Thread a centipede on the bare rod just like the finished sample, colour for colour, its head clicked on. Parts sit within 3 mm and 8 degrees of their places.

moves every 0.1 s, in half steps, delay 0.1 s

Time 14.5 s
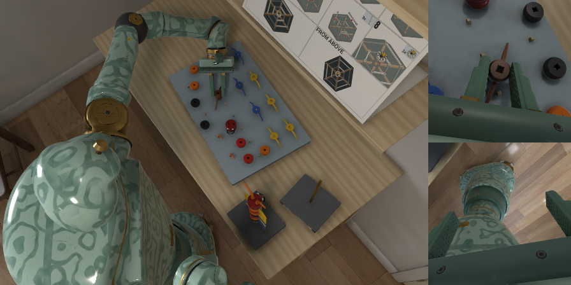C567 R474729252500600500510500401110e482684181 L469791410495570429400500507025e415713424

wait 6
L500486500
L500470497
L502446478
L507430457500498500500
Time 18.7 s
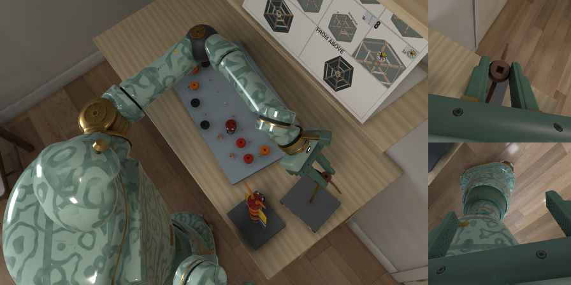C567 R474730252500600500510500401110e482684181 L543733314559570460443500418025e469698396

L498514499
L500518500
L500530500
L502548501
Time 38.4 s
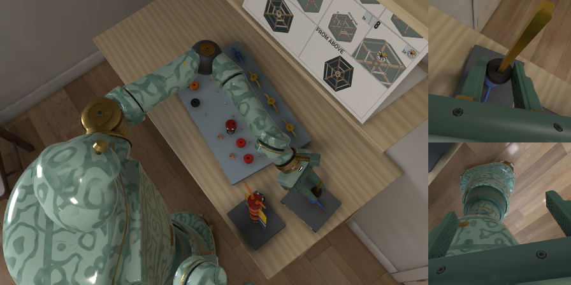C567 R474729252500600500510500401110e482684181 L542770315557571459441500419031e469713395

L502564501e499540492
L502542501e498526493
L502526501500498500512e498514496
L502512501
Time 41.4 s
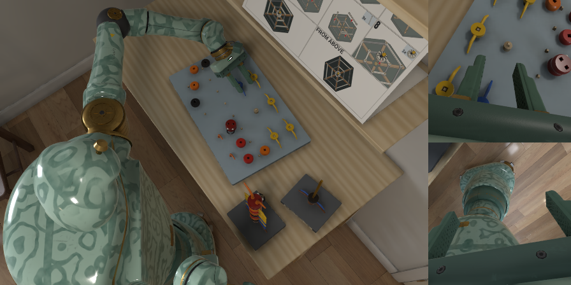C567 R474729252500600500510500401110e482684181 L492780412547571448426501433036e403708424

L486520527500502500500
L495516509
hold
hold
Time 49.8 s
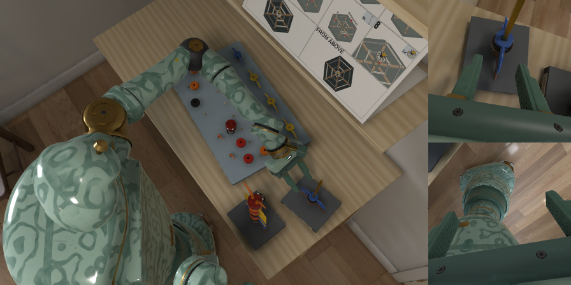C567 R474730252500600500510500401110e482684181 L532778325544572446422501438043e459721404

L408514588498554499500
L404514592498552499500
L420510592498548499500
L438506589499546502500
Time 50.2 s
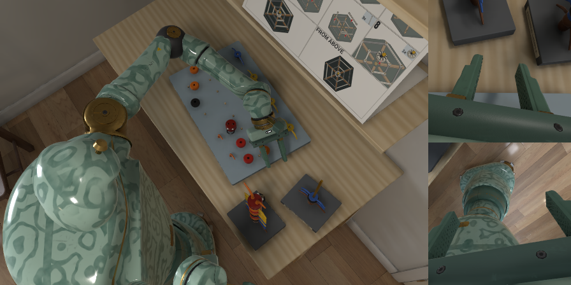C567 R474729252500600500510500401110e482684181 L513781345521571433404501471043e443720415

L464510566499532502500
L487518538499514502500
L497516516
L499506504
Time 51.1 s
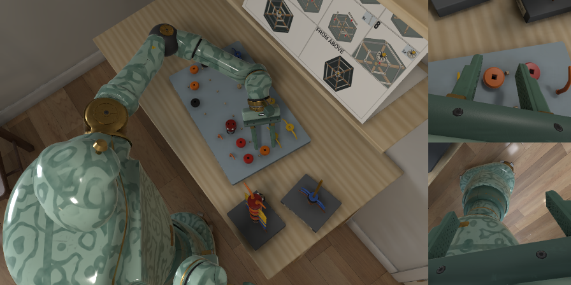C567 R474729252500600500510500401110e482684181 L507785357508571430401500489043e438720417

L500544503
L500538503
L500524500
L500512500
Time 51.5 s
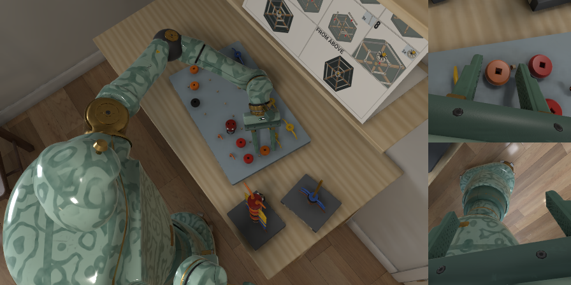C567 R474730252500600500510500401110e482684181 L507794357507571430400500490043e440724415

hold
hold
L498498499500500500482
hold
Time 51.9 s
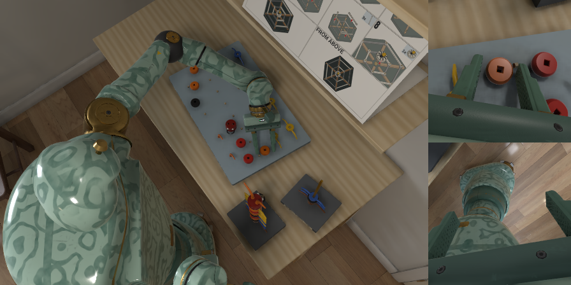C567 R474729252500600500510500401110e482684181 L507795357507571430401500490043e440725415

hold
hold
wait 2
L500486500500500500490
L500468497e498480506
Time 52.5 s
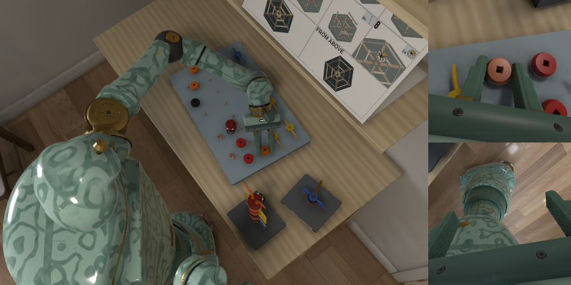C567 R474730252500600500510500401110e482684181 L507795357507571430401500490031e440725415

L503440484e498470509
L505420465e502468507
L514414439497490500500
L523416418497480500500
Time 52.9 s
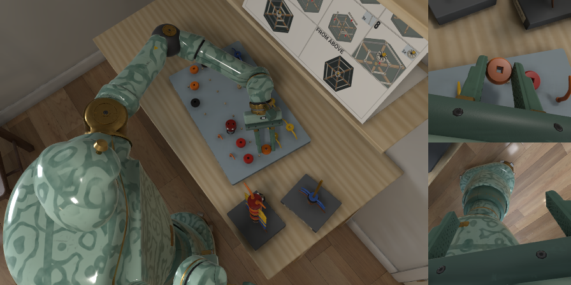C567 R474729252500600500510500401110e482684181 L508782352508571430401500489031e440719416

L529412413496474499500
L536406418496470499500
L541400427494466501500
L544398436496462499500
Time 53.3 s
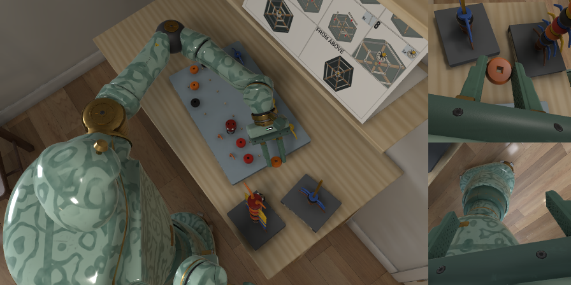C567 R474730252500600500510500401110e482684181 L516763335523569432405500469031e444714415

L548396447496460499500
L555396452496460499500e547446471
L566404450499462502500
L574420447502464501500
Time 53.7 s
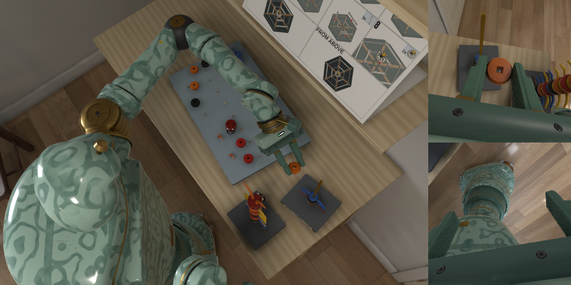C567 R474730252500600500510500401110e482684181 L527741323542567439418500443031e453705411

L580456446505472504500
L576492451505482504500
L555514464503490503500
L531522481
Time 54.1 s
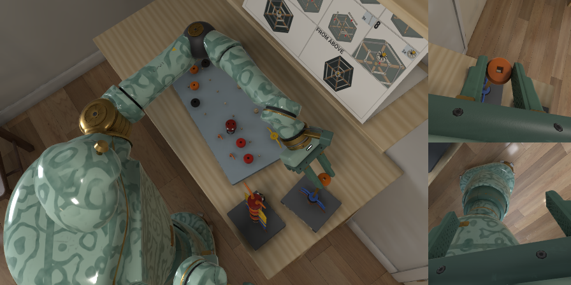C567 R474730252500600500510500401110e482684181 L544733312550570449429500430031e468697397

L511516493
hold
hold
hold
L491500508
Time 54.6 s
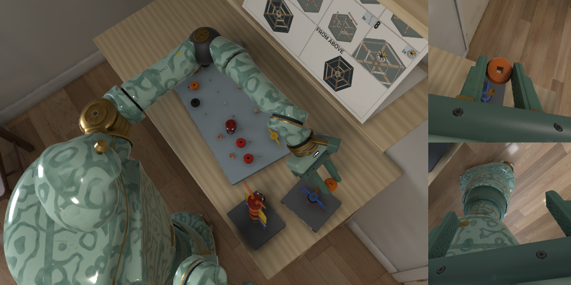C567 R474729252500600500510500401110e482684181 L546736310551570450430500429031e471698393

L482502519
L480504522
L481506518500500503500
L490510510
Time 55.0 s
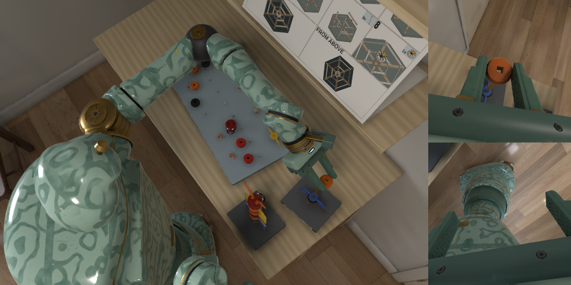C567 R474729252500600500510500401110e482684181 L543736313551570450429500429031e468698396

L497512503
L499514502
L499518502
L500532500
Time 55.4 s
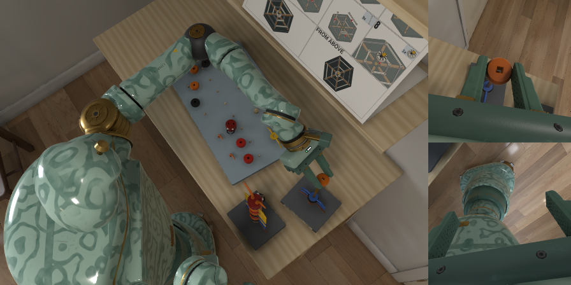C567 R474730252500600500510500401110e482684181 L542739315550571450430499429031e468699398

L500550500
L500572500
L500590500
L500600500e502548494
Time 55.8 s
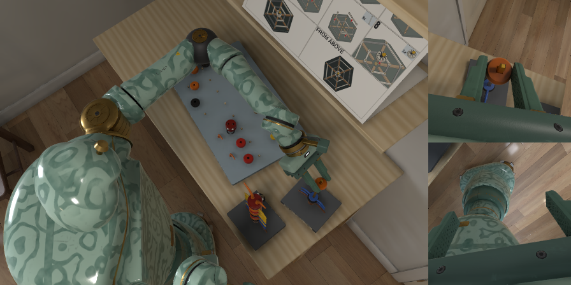C567 R474729252500600500510500401110e482684181 L542749315549571450429499429031e468705397

L502598501e501546493
L502590501501498498500e502544491
L502576501
L502552501
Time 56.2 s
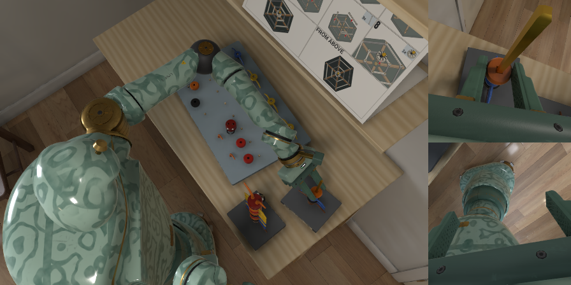C567 R474730252500600500510500401110e482684181 L542770314549571450429499429031e468715396

L500530503500498500512
L500514503
L501504498
hold
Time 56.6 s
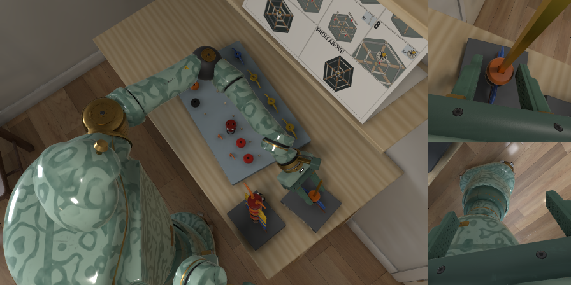C567 R474729252500600500510500401110e482684181 L542778315550571451430500429043e468720395

L498498499
hold
hold
hold
L491492508
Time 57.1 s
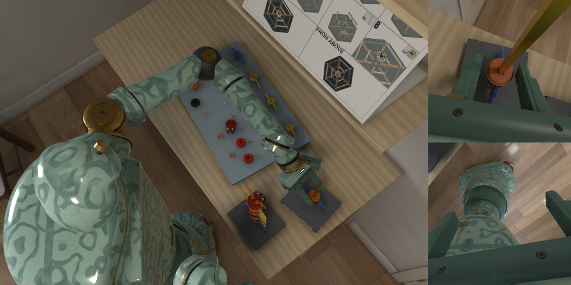C567 R474730252500600500510500401110e482684181 L542778315550571451430500429043e468720395

L482484519
L467480540
L457482563500502500500
L456498586500504500500
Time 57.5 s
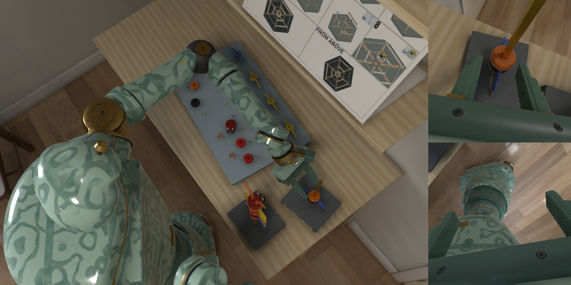C567 R474730252500600500510500401110e482684181 L537775321550571451430500429043e465718400

L459516601502508501493e431484557
L456524608500508500500e425486555
L455518610498506499500
L453514609500506500500
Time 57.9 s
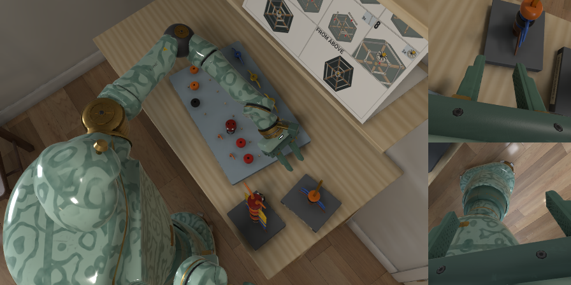C567 R474730252500600500510500401110e482684181 L528778342548571449427500432036e450715412

L454508607500506500500
L458506597
L463508583498502499500
L477514554
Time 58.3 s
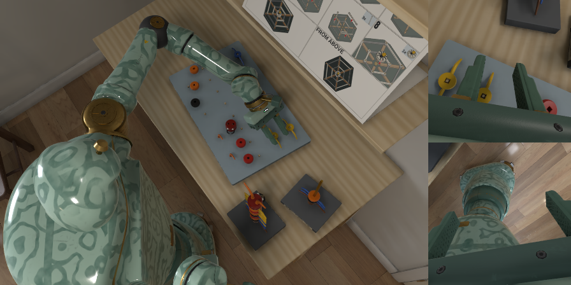C567 R474729252500600500510500401110e482684181 L518780364547571447425500434036e433714420

L490520525
L498514506
L500506503
hold
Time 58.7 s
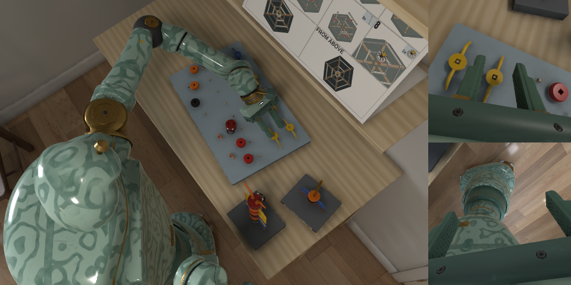C567 R474730252500600500510500401110e482684181 L516783369547570446424500434036e428715421

hold
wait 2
L500498497
hold
hold
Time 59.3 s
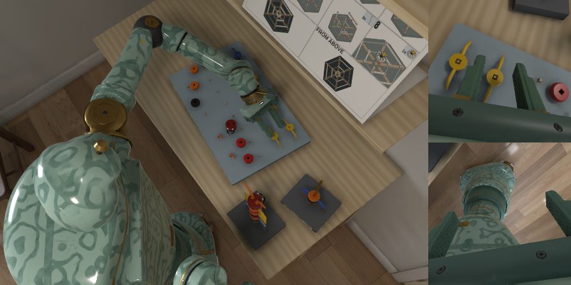C567 R474729252500600500510500401110e482684181 L516783369546570446424500434036e428715421

hold
L498508499
L500522497502500501500
L501536498
L500544500
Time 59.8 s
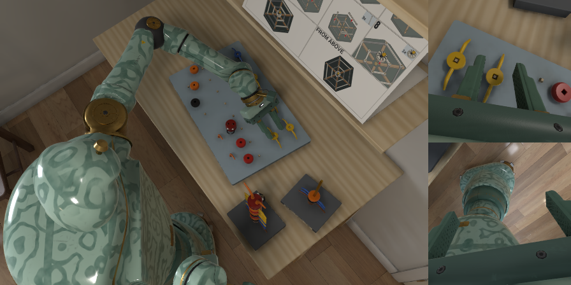C567 R474729252500600500510500401110e482684181 L516786369546571447424500435036e429716421

L499536502
L499524502
hold
hold
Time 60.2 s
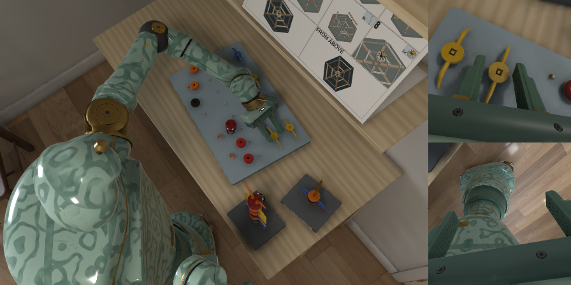C567 R474729252500600500510500401110e482684181 L516793369546571447424500435036e431719420

hold
L500500500500500500482
hold
hold
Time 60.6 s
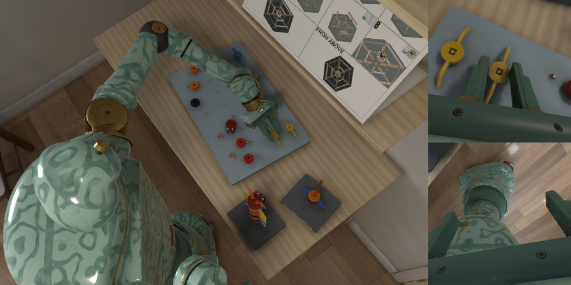C567 R474729252500600500510500401110e482684181 L516793369546571447424500435025e431719420

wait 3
L498500499501500498490
L498498499
L498486499500500500500
L500468497
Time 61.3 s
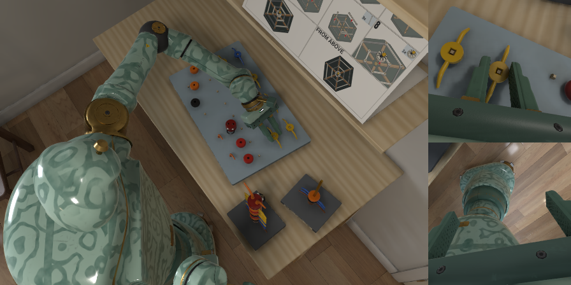C567 R474730252500600500510500401110e482684181 L516793369546571447424501435024e431719420

L503440487
L508418471
L518410445498496499500e517468498
L528410425497490497500e531468494
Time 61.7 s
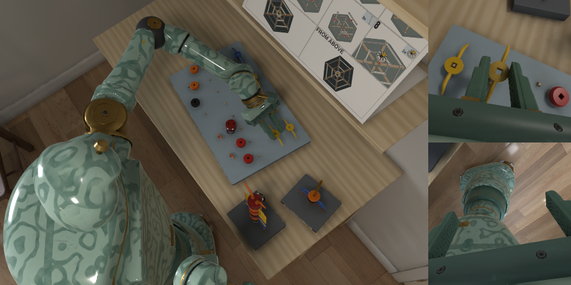C567 R474729252500600500510500401110e482684181 L517782366547571447425500434024e430715421

L532412416495486496500
L535412415495484496500
L538410418495482496500
L541410420495480496500
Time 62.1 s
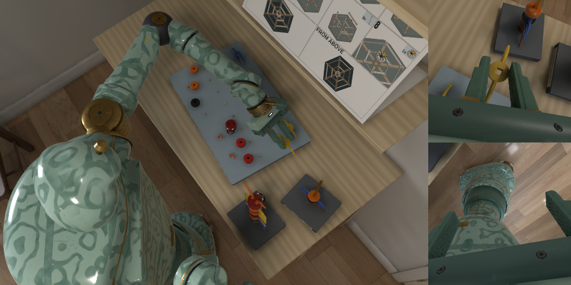C567 R474730252500600500510500401110e482684181 L524763349553568450431501428024e438709419

L546410424495476496500
L552410429495474496500
L558418426498476499500
L559432421502484501500e585456427
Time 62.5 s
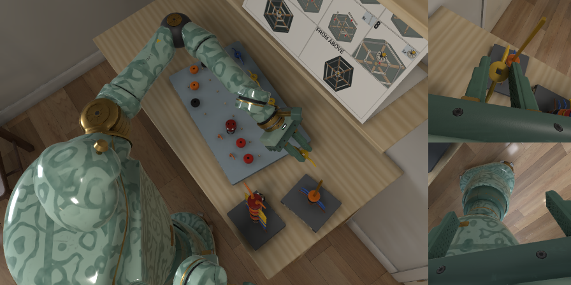C567 R474730252500600500510500401110e482684181 L535744333563565458444500417024e453704411

L554460415505498507500
L544488417507508511500
L531510443
L520518470
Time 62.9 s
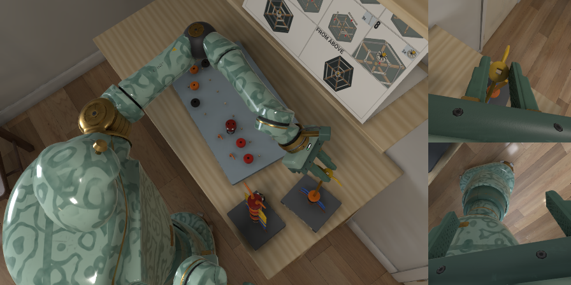C567 R474730252500600500510500401110e482684181 L546734316561570463448500415024e469696395

L508516491500502500500
hold
hold
hold
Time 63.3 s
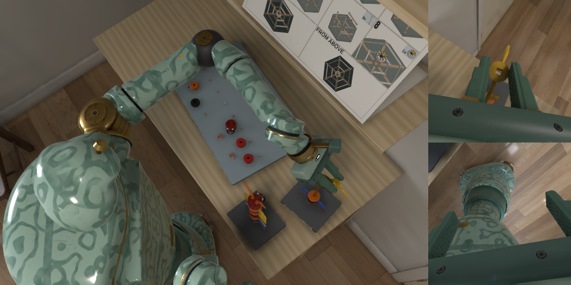C567 R474729252500600500510500401110e482684181 L549737312560570462446501416024e473698391

hold
hold
L499500502
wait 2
L484500507
L469500513
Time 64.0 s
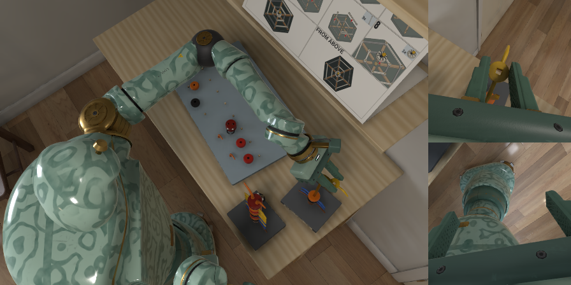C567 R474730252500600500510500401110e482684181 L549737312560570462446501416024e472698391

L465500515499498502500
L470502512
L484508507502500501500
L495512503
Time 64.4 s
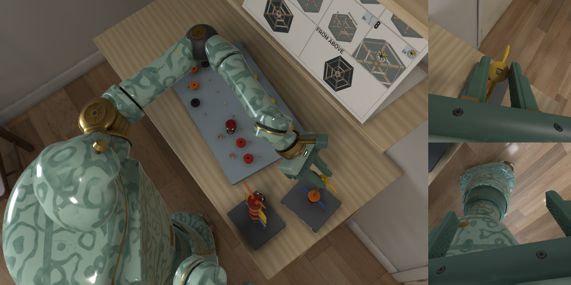C567 R474729252500600500510500401110e482684181 L542738315560570462447500415024e469698396

L500516500
L500518500
L498530499
L497544500
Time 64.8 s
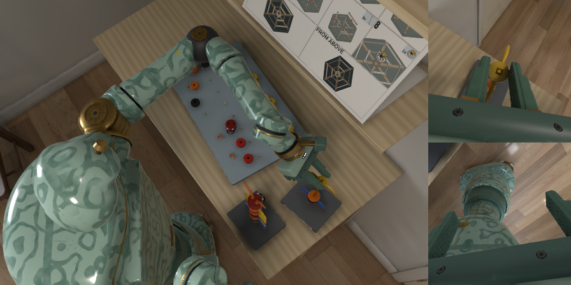C567 R474730252500600500510500401110e482684181 L542742315560571462447500415024e469699396

L499566502e502530501
L500582503
L500592500
L499590502
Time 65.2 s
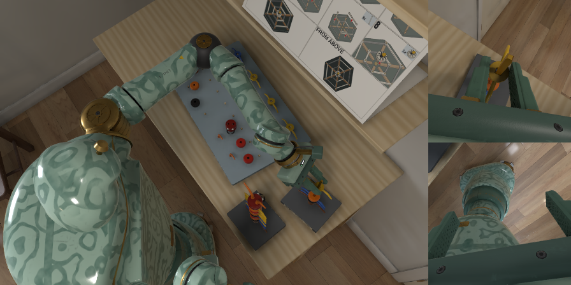C567 R474730252500600500510500401110e482684181 L542757315560571462446500416024e469706396

L499578502
L500562500
L500544500
L500526503500500500512
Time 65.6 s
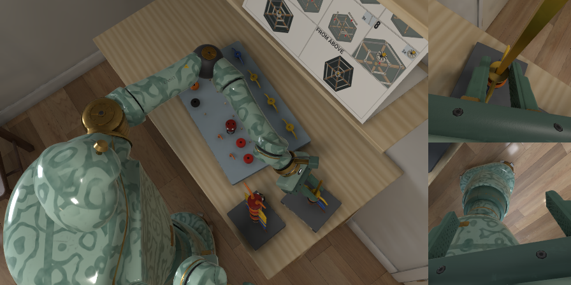C567 R474729252500600500510500401110e482684181 L542773315560571462446500416024e470716394

L500510503
hold
L498500499
hold
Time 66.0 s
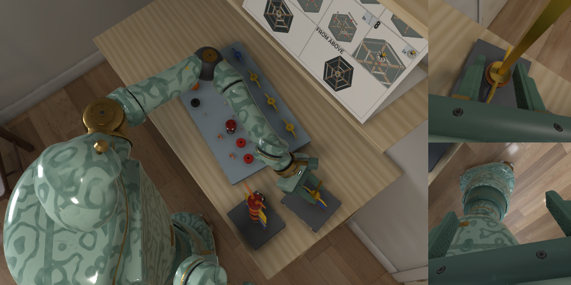C567 R474730252500600500510500401110e482684181 L542775315560571462446500416036e469719394

hold
hold
L491492505
L481484513500500500507e489484517
L475474521499504502500
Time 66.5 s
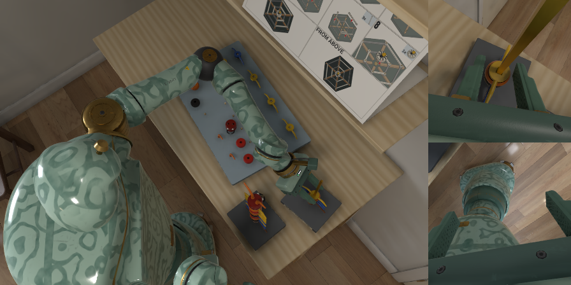C567 R474730252500600500510500401110e482684181 L542775315560571462446500416036e469719395

L473472527500514503500
L463488529503534503500
L450506529505552504500
L427514536503558503500
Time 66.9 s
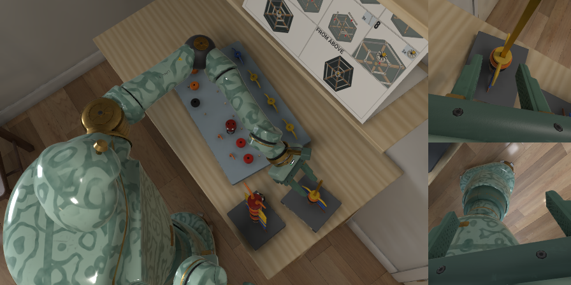C567 R474730252500600500510500401110e482684181 L535770321554572456437500423043e464713401

L405516547500558500500
L393518552497554497500
L389520554496552499500
L391522558497552500500
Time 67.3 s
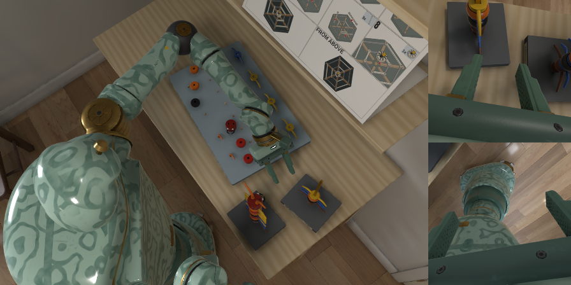C567 R474730252500600500510500401110e482684181 L517774330532573439411501454043e450711412

L399524565497552500500
L422528568496546499500
L449530567496538499500
L475530547497522500500
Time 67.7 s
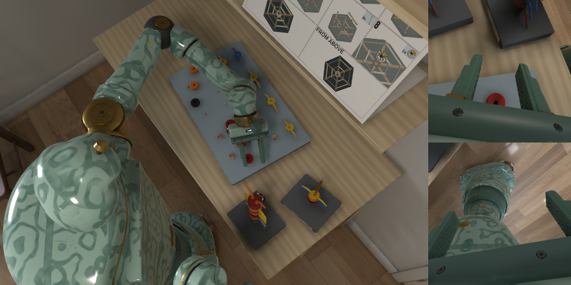C567 R474729252500600500510500401110e482684181 L497779344509571430401500488043e435714419

L491528524499508502500
L497518507
hold
hold
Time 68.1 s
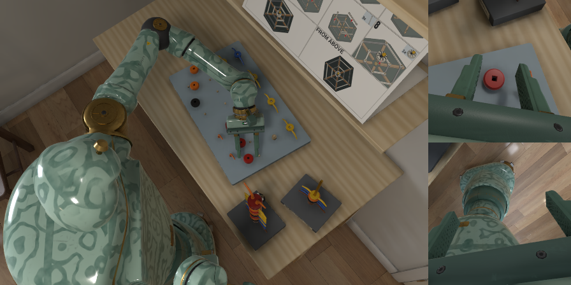C567 R474730252500600500510500401110e482684181 L493785350502570429400500497043e433716420

L499510502
L500524503502502501500
L500538503
L500542503e516510493
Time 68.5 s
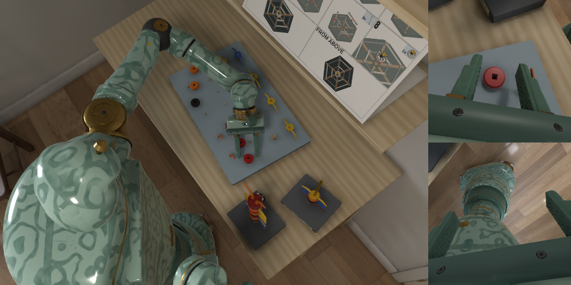C567 R474729252500600500510500401110e482684181 L493787351501571429400500498043e434717419

L500536503501500498500
L499524502
L498512499
hold
